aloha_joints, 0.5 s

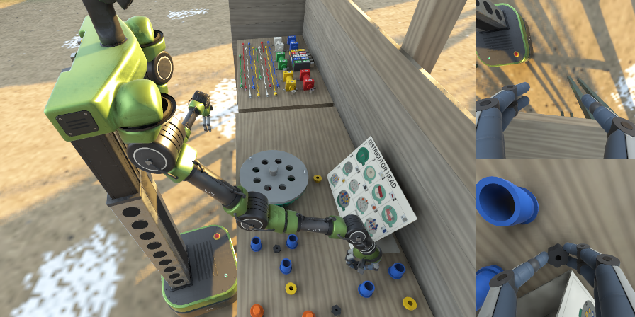R joints 21 32 51 -20 -46 -147, 663 -469 853, 1 0 -100, -72 69 0, 21, tips 0 -18 143, 12 20 146, -12 20 146. L joints 50 -18 124 -18 -71 -153, 264 489 928, 0 0 -100, 22 98 0, 79, tips 0 49 145, 12 -47 147, -12 -48 147. Torso joints 716. Base. Camera 182 -748 1888, 13 68 -72, 96 -26 -7
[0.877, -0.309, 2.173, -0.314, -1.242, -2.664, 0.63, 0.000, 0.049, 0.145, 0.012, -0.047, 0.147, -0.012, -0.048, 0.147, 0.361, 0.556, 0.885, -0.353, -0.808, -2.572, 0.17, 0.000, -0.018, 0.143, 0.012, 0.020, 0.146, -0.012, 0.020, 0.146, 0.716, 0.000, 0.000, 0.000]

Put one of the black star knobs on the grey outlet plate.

[0.877, -0.307, 2.170, -0.314, -1.241, -2.664, 0.63, 0.000, 0.049, 0.145, 0.012, -0.048, 0.147, -0.012, -0.048, 0.147, 0.175, 0.444, 1.286, -0.434, -1.184, -2.423, 0.05, 0.000, 0.016, 0.123, 0.012, -0.011, 0.132, -0.012, -0.013, 0.130, 0.716, 0.000, 0.000, 0.000]
